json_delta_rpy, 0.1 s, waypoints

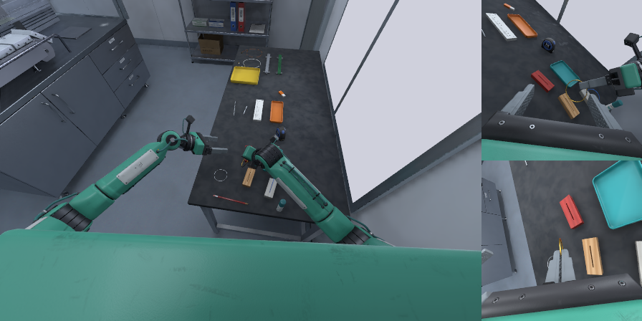R 590 -11 151, 51 31 -80, -21 -86 -47, 2. L 614 118 209, 35 -80 -49, -81 -52 27, 94. Camera 126 4 817, 56 2 -83, 4 -100 0

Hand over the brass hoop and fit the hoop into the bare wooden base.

{"right": {"position": {"x": -15.1, "y": 0.8, "z": -9.5}, "rotation": {"roll": -8.4, "pitch": -1.9, "yaw": -1.4}, "grip": 0.00}, "left": {"position": {"x": -2.7, "y": 5.9, "z": 1.4}, "rotation": {"roll": 1.8, "pitch": -0.3, "yaw": 1.7}}}
